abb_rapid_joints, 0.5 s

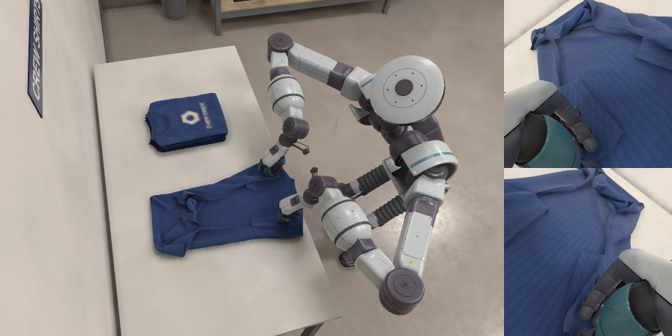R joints 127 54 -97 139 -123 80 -97, 560 -111 28, -14 0 -99, 98 10 -14, 13, tips 21 42 153, 30 74 155, 6 75 154. L joints 126 54 -97 139 56 -82 86, 561 115 26, -13 0 -99, -99 6 13, 13, tips 21 -41 153, 30 -75 155, 6 -74 154. Torso joints 290. Base. Camera 1028 815 1509, -21 -53 -82, -96 29 6
T_ROB_R: MoveAbsJ [127.1,54.2,-97.0,139.1,-122.5,80.2,-96.9], vmax, fine, tool0;
T_ROB_R: g_MoveTo 12.6;
T_ROB_R: Set_thumb [21.2,41.5,153.3];
T_ROB_R: Set_index [29.6,74.4,154.7];
T_ROB_R: Set_middle [6.2,74.7,154.1];
T_ROB_L: MoveAbsJ [126.4,54.3,-96.8,139.5,56.1,-81.9,85.6], vmax, fine, tool0;
T_ROB_L: g_MoveTo 12.7;
T_ROB_L: Set_thumb [21.3,-41.4,153.2];
T_ROB_L: Set_index [29.9,-74.6,154.6];
T_ROB_L: Set_middle [5.8,-74.3,153.8];
Set_torso [290.2];
Set_base [0.0,0.0,0.0];

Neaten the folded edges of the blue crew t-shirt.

T_ROB_R: MoveAbsJ [131.9,53.7,-93.3,137.0,-114.7,82.1,-100.1], vmax, fine, tool0;
T_ROB_R: g_MoveTo 15.4;
T_ROB_R: Set_thumb [21.2,40.5,153.3];
T_ROB_R: Set_index [29.6,75.6,154.7];
T_ROB_R: Set_middle [6.1,76.3,154.1];
T_ROB_L: MoveAbsJ [131.8,54.4,-93.5,137.5,64.4,-82.8,81.7], vmax, fine, tool0;
T_ROB_L: g_MoveTo 16.2;
T_ROB_L: Set_thumb [21.3,-40.4,153.2];
T_ROB_L: Set_index [29.9,-76.5,154.6];
T_ROB_L: Set_middle [5.8,-75.9,154.2];
Set_torso [292.4];
